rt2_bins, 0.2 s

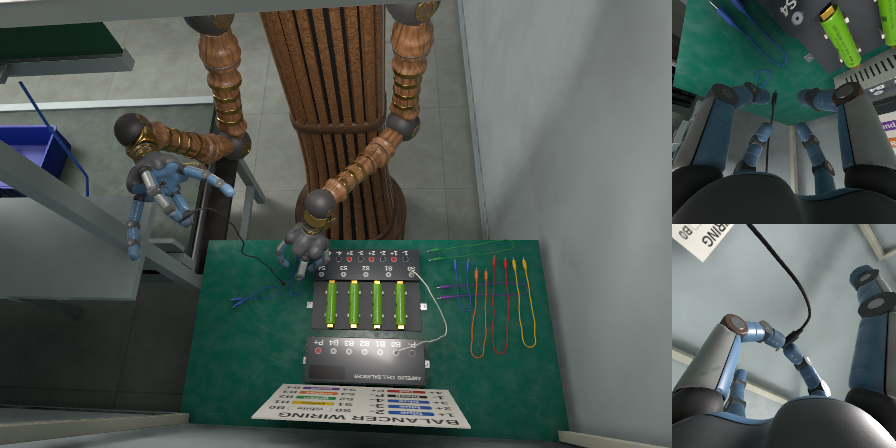R 606 -241 713, 81 58 -1, 5 -7 100, 5, tips 0 -12 161, 116 0 177, 0 12 161, -115 0 177. L 536 -95 200, 36 -35 -87, 6 94 -35, 60, tips 0 40 179, 40 0 179, 0 -40 179, -40 0 179. Base. Camera 927 174 1466, -39 -11 -92, -5 99 -10

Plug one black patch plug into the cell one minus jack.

0 134 128 143 128 128 128 255 128 128 128 128 128 128 128 128 128 128 128 128 128 108 123 128 128 128 176 128 128 128 128 128 128 128 128 128 128 128 128 128 128 128
